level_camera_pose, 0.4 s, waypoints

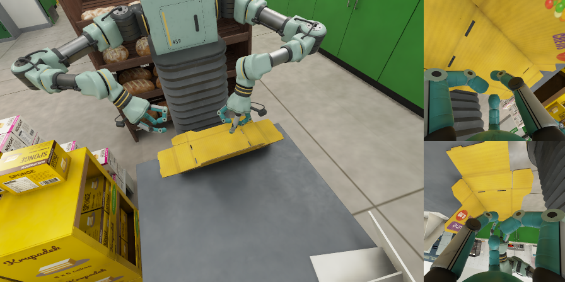R -231 505 551, 57 82 -3, 33 -19 92, 9, tips 0 0 147, 16 10 109, -16 9 109. L 17 570 583, -29 93 -23, -2 -24 -97, 9, tips 0 0 147, 16 -10 108, -16 -10 109. Base. Camera 640, -8 73 68, 99 10 0
R442626388557582497533481592009t500500500i500500500m500500500 L504642396471593477498476403009t500500500i500500500m500500500 B500500500

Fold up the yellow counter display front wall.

L504642396471593477498476403089t500562506i537479539m463479539
